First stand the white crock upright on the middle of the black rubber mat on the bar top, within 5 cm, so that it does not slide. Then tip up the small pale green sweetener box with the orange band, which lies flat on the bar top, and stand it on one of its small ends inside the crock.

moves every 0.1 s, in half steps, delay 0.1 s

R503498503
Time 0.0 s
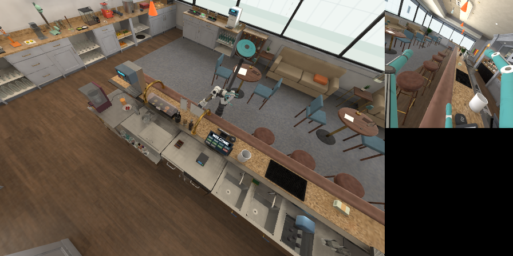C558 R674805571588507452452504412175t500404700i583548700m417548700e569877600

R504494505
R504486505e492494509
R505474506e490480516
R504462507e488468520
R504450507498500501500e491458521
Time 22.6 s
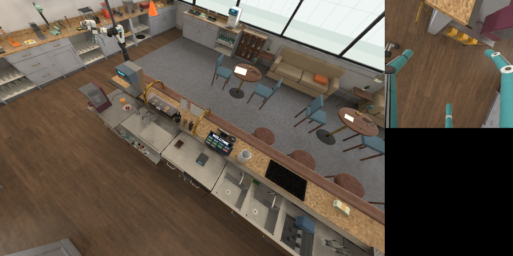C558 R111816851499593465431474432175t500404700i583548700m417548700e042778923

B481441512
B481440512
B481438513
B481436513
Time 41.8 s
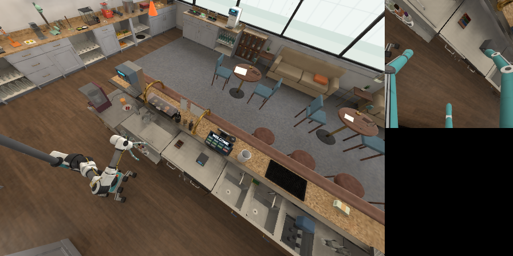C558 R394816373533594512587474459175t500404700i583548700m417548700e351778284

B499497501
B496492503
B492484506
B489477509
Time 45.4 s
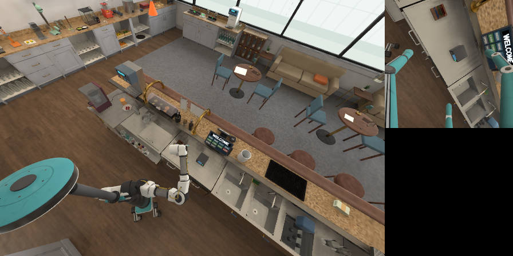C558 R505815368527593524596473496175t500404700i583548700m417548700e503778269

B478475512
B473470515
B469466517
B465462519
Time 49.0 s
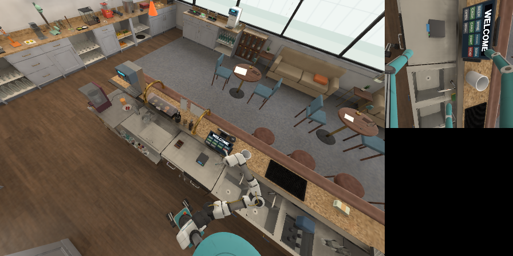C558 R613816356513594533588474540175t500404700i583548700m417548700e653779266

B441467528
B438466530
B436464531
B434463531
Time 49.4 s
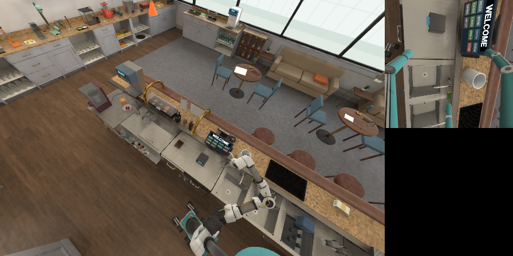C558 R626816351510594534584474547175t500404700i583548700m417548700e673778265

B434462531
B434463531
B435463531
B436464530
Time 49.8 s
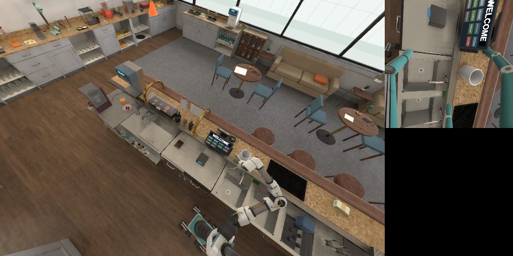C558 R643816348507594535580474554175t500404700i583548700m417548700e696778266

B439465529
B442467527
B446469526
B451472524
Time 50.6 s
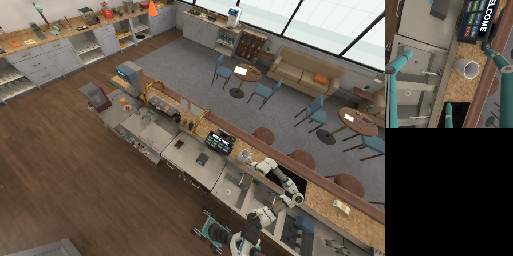C558 R668816345502593535571474565175t500404700i583548700m417548700e734778272

B481490509
B488493506
hold
hold
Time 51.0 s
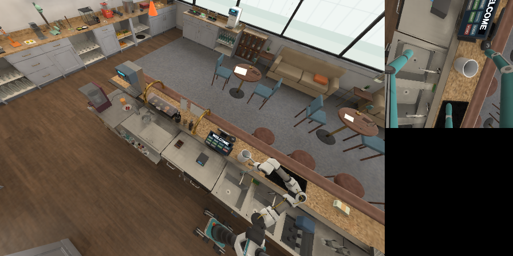C558 R673815345501593536570474567175t500404700i583548700m417548700e741778274

hold
hold
hold
hold
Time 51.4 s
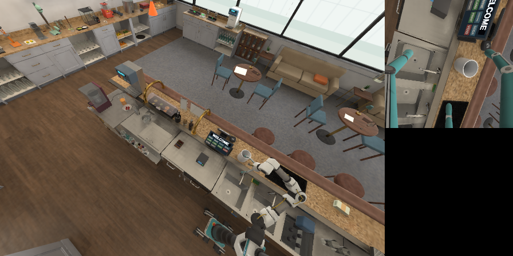C558 R672815345501593536570474566175t500404700i583548700m417548700e741778274

hold
hold
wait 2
R499498498
R503498503500506503500
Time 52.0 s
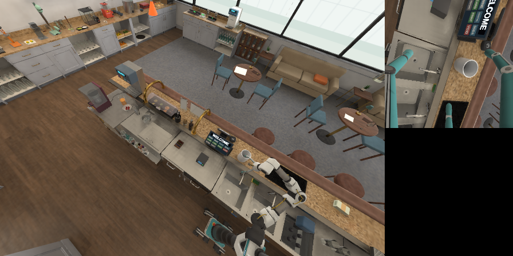C558 R672816345501593535570474566175t500404700i583548700m417548700e741778274

R510500512501514507500e507518505
R522502523502526511500e509528508
R531506534503538519500e512540511
R542512546504550523500e513550512
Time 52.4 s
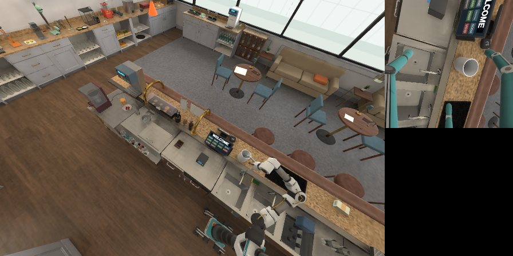C558 R674816348501593536575476561175t500404700i583548700m417548700e742780275

R550518555502562527500e513558515
R556524563502570530500e511564519
R561530569500580534500e508568522
R562538573500586537500e505572525
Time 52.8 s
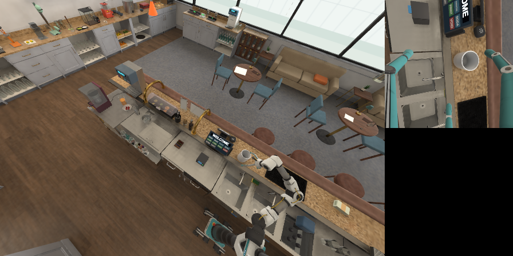C558 R682819357498593537594489532175t500404700i583548700m417548700e744789277

R564548574498592538500e499576530
R559554576496596538500e492580536
R555560574496598538500e486576539
R550562573494600536500e478570542
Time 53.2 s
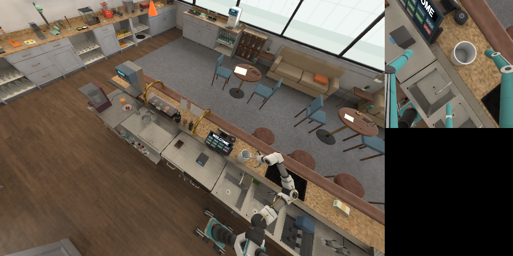C558 R693827370497593537597511480175t500404700i583548700m417548700e744801282

R544564570495600534500e472562545
R536560567493598529500e468554543
R528558560494594526500e465548546
R523550554495590522500
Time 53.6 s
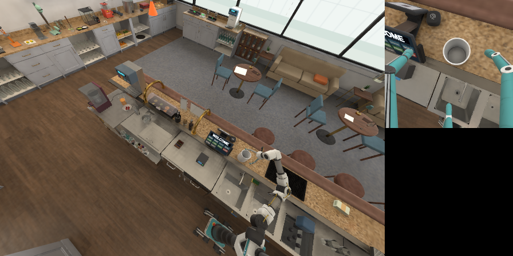C558 R702838383498594534565527429175t500404700i583548700m417548700e741813288

R518544548497584521500
R515536542497578518500
R513530534497570515500
R510522531499560511500
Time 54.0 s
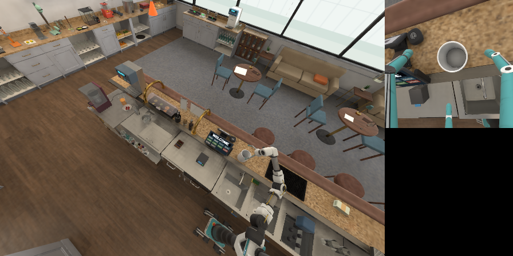C558 R706847392502595531518530406175t500404700i583548700m417548700e736816294

R508516525499550508500
R504510517500540506500
R505506509501530504500
R503502503501518502500
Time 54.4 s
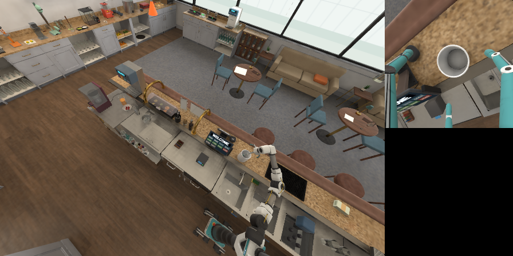C558 R708851397506596529485529405175t500404700i583548700m417548700e732815297

R503498500501510502500
hold
hold
hold
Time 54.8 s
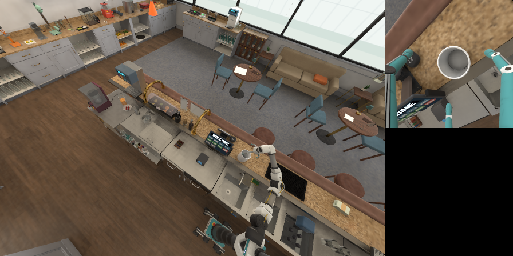C558 R708851398507596528477529407175t500404700i583548700m417548700e732815298

hold
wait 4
R500506497t500505500i495497500m505497500
R503520500t500511500i491495500m509495500
R504546507t500511503i487492504m513492504
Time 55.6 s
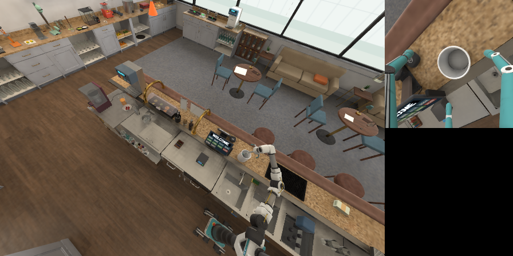C558 R708852398507596528477529407172t500407700i580546700m420546700e732815298

R505568512t500500499i500500499m500500499
R506582516t500501499i500500499m500500499
R507582515t500515501i481489502m519489502
R506566510t500501500i500500499m500500499
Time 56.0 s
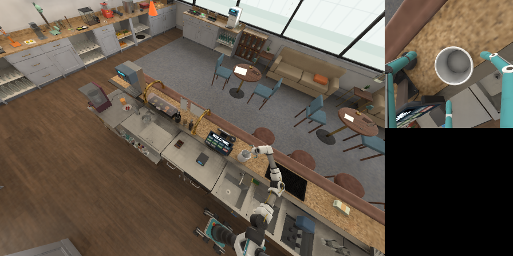C558 R709864401507596528477529407158t500414700i574543700m426543700e733815297

R504546507t500497500i504502499m496502499
R501522502t500492498
R499508498500498500500
hold
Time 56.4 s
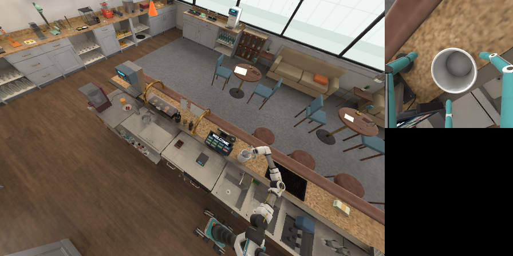C558 R710872402507596528477529407157t500415700i574542700m426542700e733816297

hold
hold
R499506496t500505500i497498499m503498499
R499520496e497508505
R499544496t500501500i500501500m500501500e497510503
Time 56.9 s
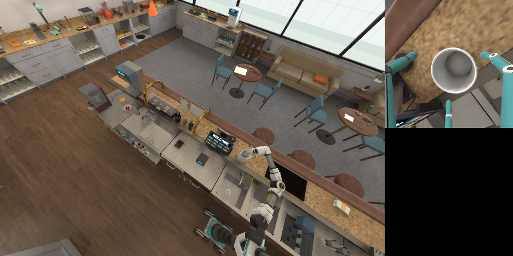C558 R710872402507596528477529407155t500416699i573542700m427542700e733816297

R499564498t500509501i489494502m511494502e496514501
R499572498t500501500i498499500m502499500
R499568498502502499500t500502500
R497550497t500503500i500500499m500500499
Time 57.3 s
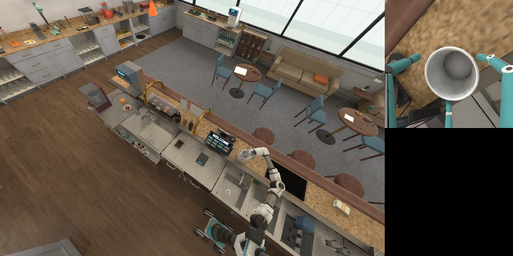C558 R710882403507596528477529407138t500424700i565537701m435537701e734817296

R499532496t500511500i492496500m508496500
R499514496t500511500i489494500m511494500
Rt500511500i490494500m510494500
R499500496t500501500i499499500m501499500
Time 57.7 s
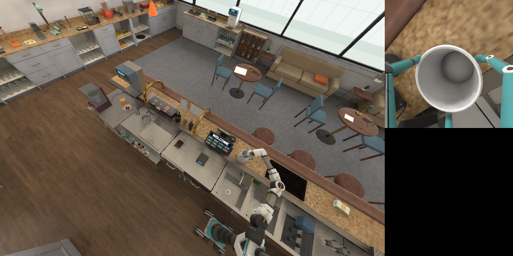C558 R710889403508595529477530407129t500430700i561536700m438536699e734818296

Rt500518501i478488501m522487501
Rt500536499i456475497m545475497
Rt500550495i440466490m561466490
Ri441466489
Rt500545496i440464489
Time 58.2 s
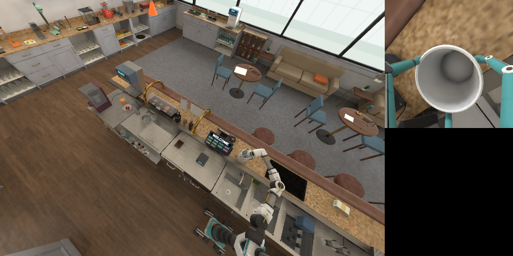C558 R710889403508596528476529407123t500434699i559535699m440535699e734818296

Rt500542496i440463488m561465489
Ri441464489m562465489
Ri440464489
hold
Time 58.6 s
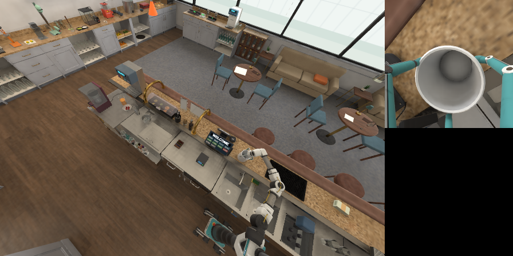C558 R710889403507596528476529407121t500437698i559535699m440535699e733818296

Ri438466489m561467489
hold
R496498493
R497490490i438467488m561468489
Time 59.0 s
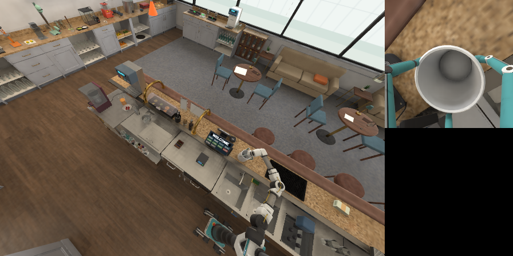C558 R710889403507596528476529407121t500437698i560534699m441534700e733818296

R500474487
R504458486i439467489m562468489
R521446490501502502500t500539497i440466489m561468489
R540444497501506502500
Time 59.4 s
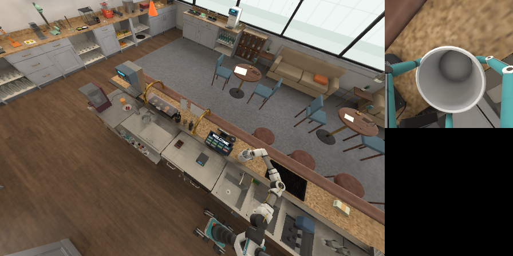C558 R710887402508596528477529407120t500439698i559536700m440536700e735817295

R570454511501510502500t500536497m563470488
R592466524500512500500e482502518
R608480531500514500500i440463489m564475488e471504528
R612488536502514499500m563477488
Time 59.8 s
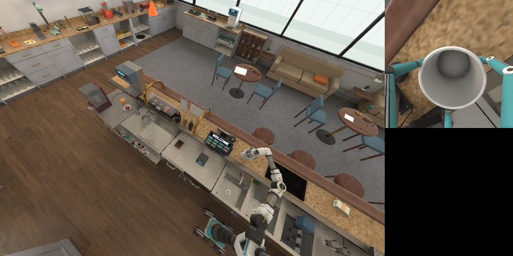C558 R721880404508596528472529408117t500442699i560538699m442532700e735816295

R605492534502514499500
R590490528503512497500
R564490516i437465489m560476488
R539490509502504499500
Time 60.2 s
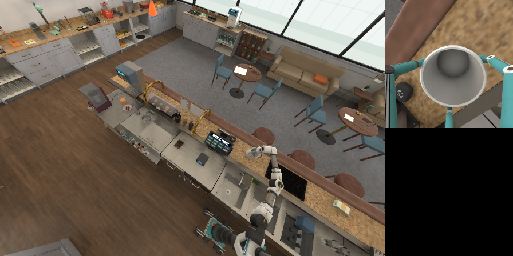C558 R739880411510596527465529411117t500442699i563537699m445534700e730816299

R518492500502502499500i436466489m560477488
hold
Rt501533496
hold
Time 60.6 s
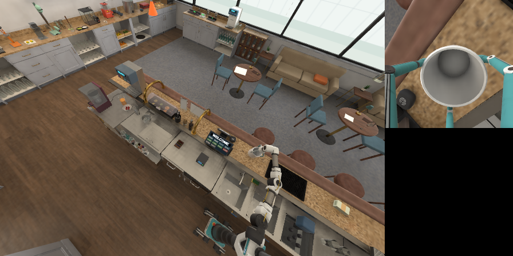C558 R745880413511596527463529412117t500443699i563538699m445535700e727816302

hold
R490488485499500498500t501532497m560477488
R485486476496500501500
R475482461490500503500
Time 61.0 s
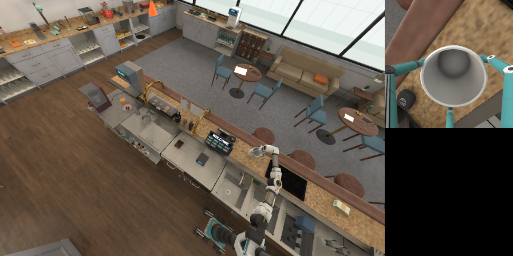C558 R745880413511596527463530412117t500443699i563538699m446535700e728816301

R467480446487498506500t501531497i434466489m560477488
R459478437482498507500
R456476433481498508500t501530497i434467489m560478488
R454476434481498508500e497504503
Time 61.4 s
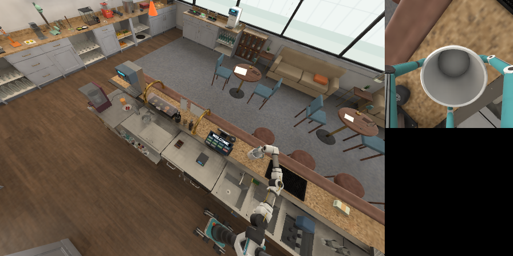C558 R740878406509597521463522410117t500443699i563538699m446536700e731815299

R457476437482498507500t501530497
R464480449485498505500t501529498
R476484463490498503500t501529498m560479489
R486488478t501529498
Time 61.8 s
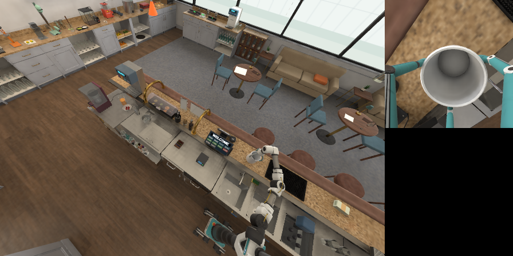C558 R733875395504599511463511408118t500443699i563538699m446536700e733816296

R492490488496500501500t501529498i433468490m559479489
Rt502528498
Rt502528498i433468489m559480489
Rt502528498i433468489
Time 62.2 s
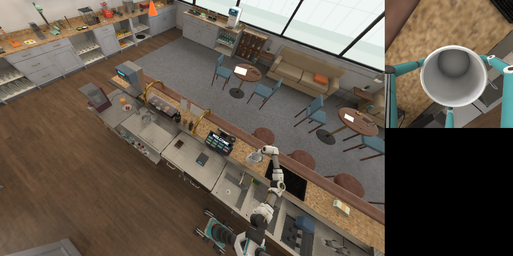C558 R732875393503600508464508407118t500443699i563538699m446536700e733815296

Rt502528498i433469489
Rt502528498
Rt502527498m558479489
R496490493t502527498
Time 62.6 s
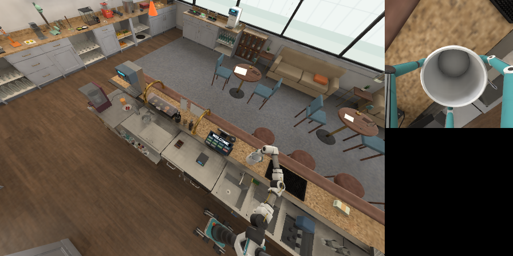C558 R732875393504600507464508407118t500443699i563539699m445536700e733815297

Rt502527498i432469489
Rt502527498
Rt502527498
Rt502527498
Rt502527498i432469489
Rt502527498 B498500500
R498492494t502527498 B492499500
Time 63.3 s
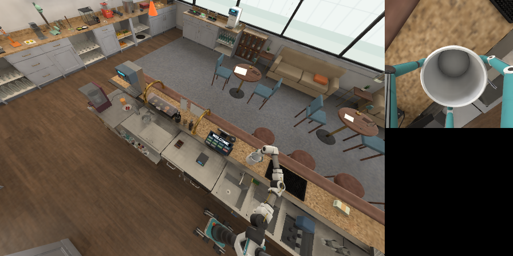C558 R731875392504600507464508407118t500443699i563539699m445536700e733815296

Rt502527498i432470489 B483497499
Rt502527498 B474496499
Rt502527498 B465495499
Rt502526498 B457494498
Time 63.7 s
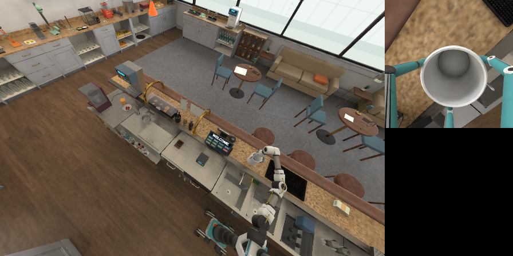C558 R737875390504600507463508407118t500443699i562539699m445536700e739815294

Rt502526498 B449492498
Rt502526498 B443491498
Rt502526498 B437491498
Rt502526498 B432490497
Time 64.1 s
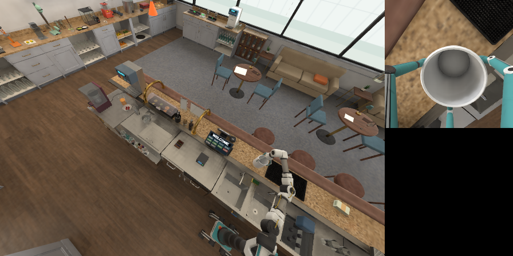C558 R756875381504600507463508407118t500443699i562539699m445536700e758815285

Rt502526498 B429490497
Rt502526498i432470489 B427489497
Rt502526498 B426490497
Rt502526498 B426489497
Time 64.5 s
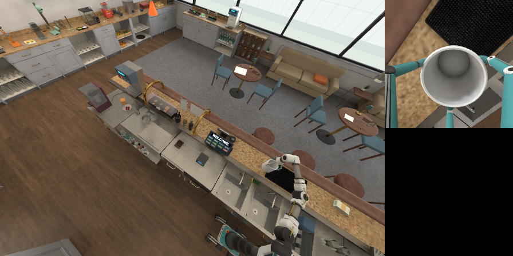C558 R785875368504600507462508408118t500443699i562539699m445535700e785815272

Rt502526498 B428489497
Rt502526498 B431490497
Rt502526498 B435491497
Rt502526498 B439491497
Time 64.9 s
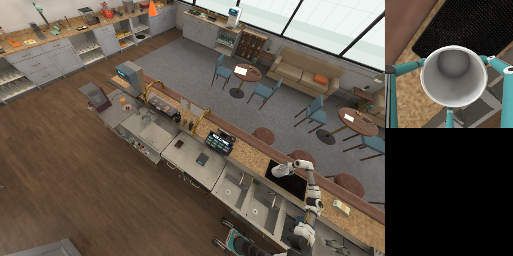C558 R814875355504600507461508408118t500443699i562540699m445536700e813815259

Rt502526498i431470489 B445492497
Rt502526498m559479489 B452493498
Rt502526498 B460494498
Rt502526498 B468495499
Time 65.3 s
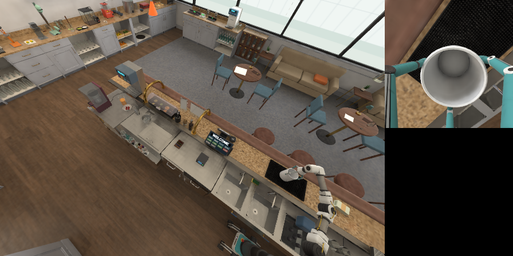C558 R837875344504600507461508408118t500443699i562540699m445535700e835815248

Rt502526498 B477497499
Rt502526498 B486498500
Rt502526498
Rt502526498
